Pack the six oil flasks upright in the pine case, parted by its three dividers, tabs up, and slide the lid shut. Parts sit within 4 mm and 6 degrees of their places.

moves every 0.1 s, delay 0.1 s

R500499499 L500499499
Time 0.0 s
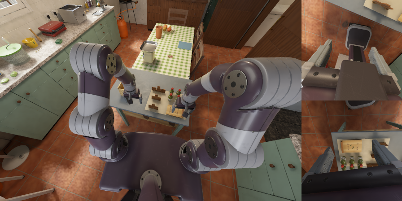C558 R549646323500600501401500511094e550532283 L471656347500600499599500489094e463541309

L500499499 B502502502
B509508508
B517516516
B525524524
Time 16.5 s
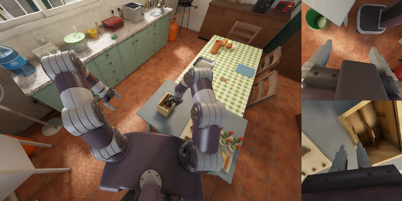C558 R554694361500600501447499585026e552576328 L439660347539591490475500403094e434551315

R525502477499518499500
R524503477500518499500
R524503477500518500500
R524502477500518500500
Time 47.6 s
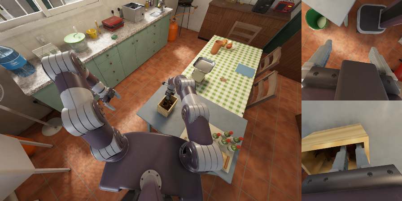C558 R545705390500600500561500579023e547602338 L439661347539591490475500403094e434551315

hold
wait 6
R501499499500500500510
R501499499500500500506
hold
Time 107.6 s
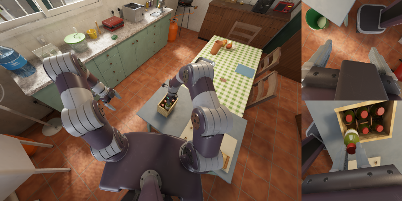C558 R540679361501600500561499579023e544565321 L439661347539591490475500403094e434552315

R500530499500500500500
R500531499
R500531498
R501529498
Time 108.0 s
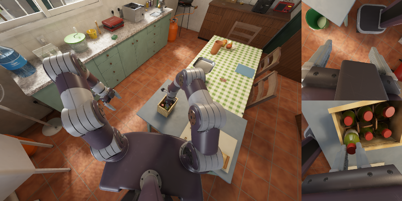C558 R540694361500600499561500579023e543577326 L439661347539591490475500403094e434552315

R501523499
R501517499
R500511498
R500507498
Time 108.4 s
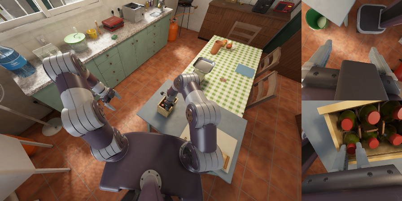C558 R540705361500600499561500579023e543586329 L439661347539591490475500403094e434552315

hold
hold
hold
R501500499500500500510
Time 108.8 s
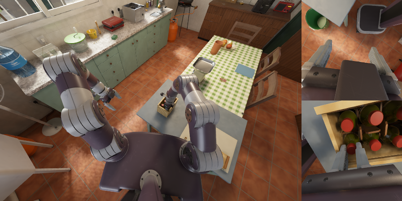C558 R540707361500600500561500579023e543588330 L439661347539591490475500403094e434552315

R501500499500500500506
hold
hold
R500495499
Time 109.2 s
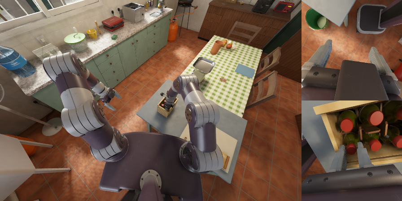C558 R540707361500600500561500579029e543588330 L439661347539591490475500403094e434552315

R500487499
R501478498
R503470498500499500500
R508472493500497500500
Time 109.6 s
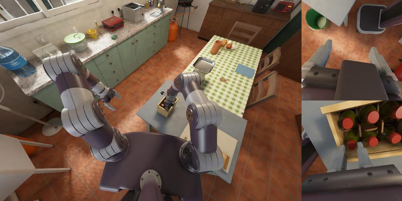C558 R540701360500600500561500579029e543583329 L439661347539591490475500403094e434552315

R514481486500495500500
R514490486500495500500
R508496492e504493503 Le500500500
R502498498499499500500
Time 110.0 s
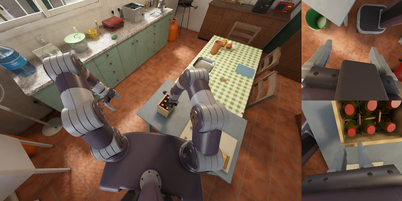C558 R544694356500600501556499583029e546574325 L439661347539591490475500403094e434552316

R507501493499497500507
R522504478500491500500
R533506467500487500500
R537507462500486500500
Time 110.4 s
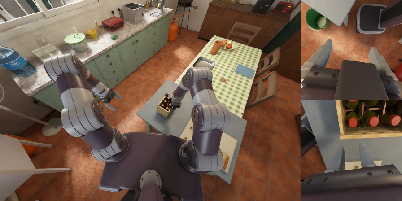C558 R551696350500600500548500588036e550574325 L440662347539591490475500403094e434553315

R538507462500485500500
R538507462500484500500
R538507462500485500500
R538507463500485500500
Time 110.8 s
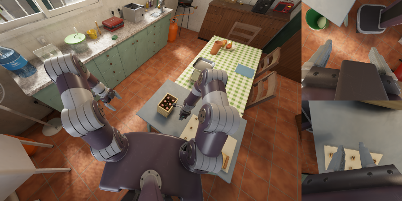C558 R567699334500600500526500597036e562573322 L439662347539591490475500403094e434553316

R537507463499485500500
R538506464499485499500
R538505464500485499500
R538505463500484499500
